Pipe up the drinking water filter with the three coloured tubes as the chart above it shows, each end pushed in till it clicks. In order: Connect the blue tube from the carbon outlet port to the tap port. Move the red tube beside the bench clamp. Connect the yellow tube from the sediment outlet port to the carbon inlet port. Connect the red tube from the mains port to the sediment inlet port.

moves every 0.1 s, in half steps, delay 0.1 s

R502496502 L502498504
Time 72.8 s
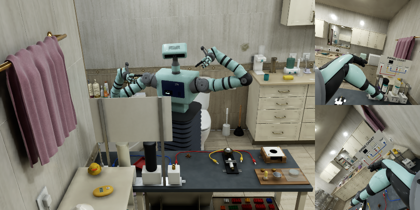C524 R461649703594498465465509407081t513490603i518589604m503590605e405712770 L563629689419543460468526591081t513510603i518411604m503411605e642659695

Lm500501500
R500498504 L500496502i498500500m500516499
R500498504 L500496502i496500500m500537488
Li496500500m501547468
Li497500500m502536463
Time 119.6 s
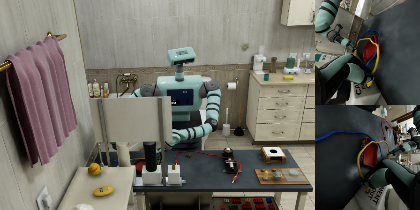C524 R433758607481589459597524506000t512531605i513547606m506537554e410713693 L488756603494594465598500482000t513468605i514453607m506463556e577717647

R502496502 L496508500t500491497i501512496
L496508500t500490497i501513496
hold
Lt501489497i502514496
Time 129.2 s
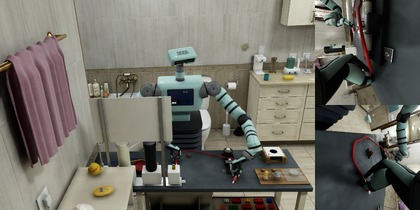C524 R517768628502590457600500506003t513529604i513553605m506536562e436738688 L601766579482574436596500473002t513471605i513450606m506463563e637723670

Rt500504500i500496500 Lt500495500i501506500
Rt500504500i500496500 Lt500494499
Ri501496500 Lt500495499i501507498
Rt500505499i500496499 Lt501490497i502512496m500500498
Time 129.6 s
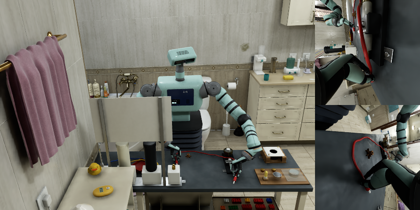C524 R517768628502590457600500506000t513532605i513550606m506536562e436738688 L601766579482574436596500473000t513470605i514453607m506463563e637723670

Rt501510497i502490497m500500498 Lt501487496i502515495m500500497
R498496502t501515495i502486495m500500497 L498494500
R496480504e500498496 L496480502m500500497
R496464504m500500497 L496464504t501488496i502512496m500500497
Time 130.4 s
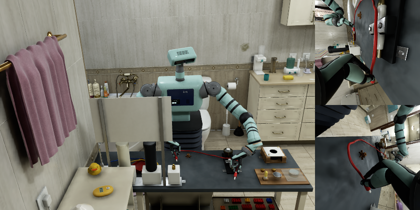C524 R516759628502590457600500506000t513533605i513549606m506536556e435735684 L601757579482574436596500473000t513469605i514454606m506463556e640720670

hold
Rm500500498 Lm500500501
R498496504 L500494504
R497486508 L501486512
R495474513m500501499 L502474522
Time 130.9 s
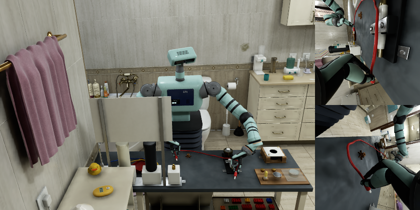C524 R516759628502590457600500506000t513533605i513549606m506537554e434735684 L601756579482574436596500473000t513469605i514454606m506463556e641720671

R494452519500498502500 L508454539
R493432525 L512436556
R492416533502498504500e483460468 L515420568
R492406537 L518410576
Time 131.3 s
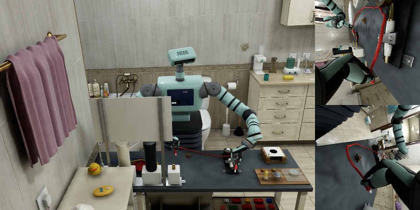C524 R515747633502590457600501507000t513533605i513549606m506537553e431728680 L603746588482574435596499473000t513469605i514454606m506463557e651714680

R492402539502498504500 L520406581
R490402537502498504500 L518406580
R484406535502498504500e480424458 L510412575500502502500
R475418531 L499422570
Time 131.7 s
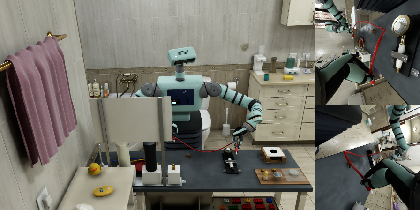C524 R513727641499591458600505508000t513533605i513549606m506537553e426713670 L607726606483574435596499473000t513469605i514454606m506463557e663701694

R452438521504498504500 L472442559
R427458510504498504500 L443460546
R403482500502498504500e432478573 L414480533
R386500494502498504500e434492596 L393496525500502500500
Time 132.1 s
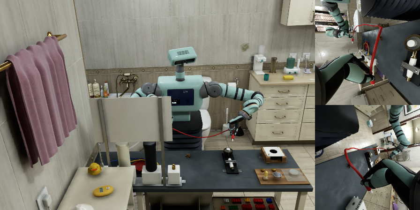C524 R501715644497591459599507509000t512533605i513549606m506537553e414703678 L599715617482574435596500473000t513469605i514454606m506463557e665694697

R376508491502498504500e441490604 L383504522
R374510489501498506500e451488601 L383506520
R376508489501498506500e464488593 L385504520498502502500e462536422
R378508489501500506500e473490582 L385504520e449548416
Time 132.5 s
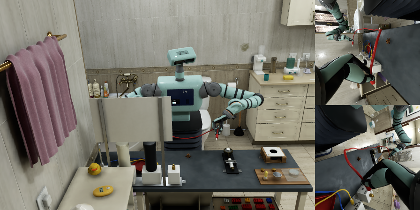C524 R475717642495591460599510511000t512533605i513549606m506537553e403701700 L575717621482574435596499473000t513469605i514454606m506463557e659697683

R378510489501500506500e483492569 L383506520e435550411
R378510489501498508500e488492555 L383506520e421548411
R376508489e491492543 L383506522e409546414
R378510489501500506500e495492532 L383506520e400544421
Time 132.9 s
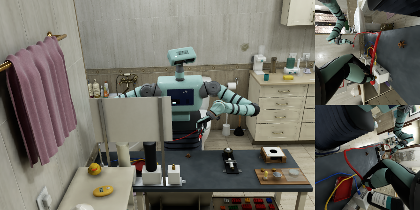C524 R452719640493591460598513513000t512533605i513549606m506537553e400700711 L553719624482573435596499472000t513469605i514454606m506463557e648705668

R393516489501498508500e498498516 L388514516498500502500
R413524485501498508500 L394524511
R446540480501500508500 L407544504
R481556474501500508500 L420562496500502502500
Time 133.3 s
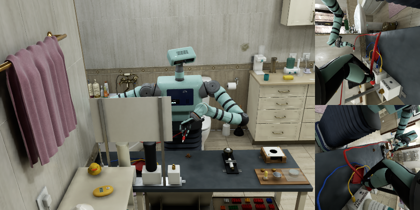C524 R428724637491591461598516514000t513533605i513549606m506537553e400700715 L528723627481573434596499472000t513469605i514454606m506463557e626715654

R518568466501498508500 L437574483
R543572458499498508500 L453578471498502502500
R560568448 L474570457
R567562441500500504500e543560436 L491556449
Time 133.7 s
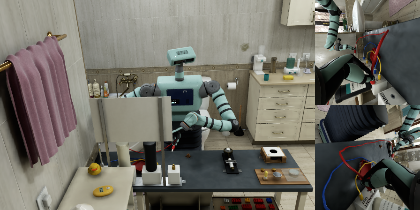C524 R431740628486591462596521516000t513533605i513549606m506538553e406712705 L512740622480573434596500471000t513469605i514454606m506463557e612726655

R563556440 L506546446
R554552445 L514542447
R541548458498500502500 L512540459
R525542472 L509536475
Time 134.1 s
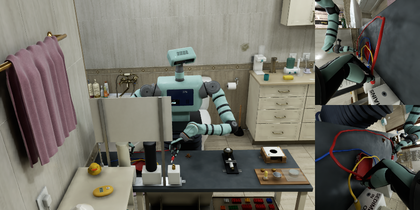C524 R442752616485591462596522516000t513533605i513549606m506538553e413720695 L513750612480572434596500471000t513469605i514454606m506463557e612726655

R511530487 L503526488
R505518494 L500516496m500500499
R502508498t501512496i502488496 L502508500t500491497i501510497
Rt501508497i502492497
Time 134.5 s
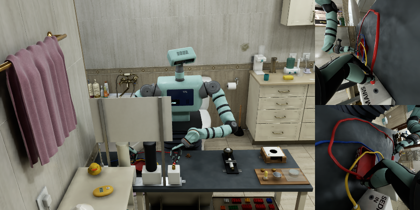C524 R445760612485591462596523516000t513533605i513549606m506538553e418724692 L513756607480572434596500471000t513469605i514454606m506463556e611727656

Rt501507498i501493498
R502496502m500500501
Rm500500502
hold
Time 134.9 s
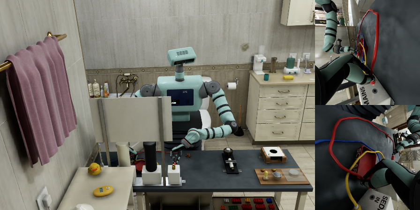C524 R445760611485591461596523516000t513533605i513549606m506537554e418724692 L514757607480572434596500471000t513470605i514455606m506463556e611727656

hold
R504496502 L504496500
hold
L504498502
hold
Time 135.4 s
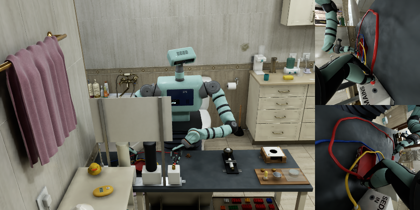C524 R445760611485591461596523516000t512533605i513549606m506537555e418724692 L514757607480572434596500471000t513470605i514455606m506463556e612727656

hold
L502496502
R498496500 L504496500
R492496497 L506496497
R488496495 L507498495
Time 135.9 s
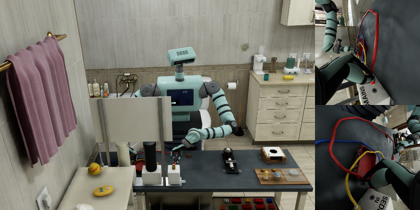C524 R445760611485591461596523516000t513533605i513549606m506537555e418724692 L514757607480572434596500471000t513470605i514455606m506463556e612727656

R489496493 L507498493
R491498491 L507498493
R495498491 L505498492
R498496496 L504496496
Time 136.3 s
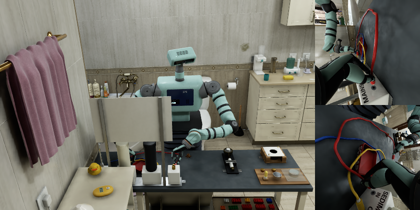C524 R442760609485591462596523516000t513533605i513549606m506537555e418723691 L515757605480572434596500471000t513470605i514455606m506463556e612726655

hold
hold
hold
R502496498 L502498498
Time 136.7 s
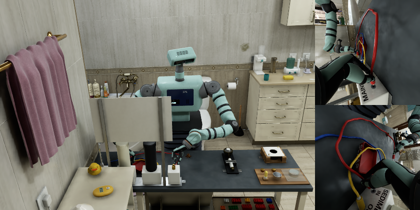C524 R442760609485591461596523516000t513533605i513549606m506537555e418723690 L516757605480572434596500471000t513470605i514455606m506463556e612725655

R502494496 L502498496
R502494496 L502496496
R502496498 L502496496
R502498496 L501496494
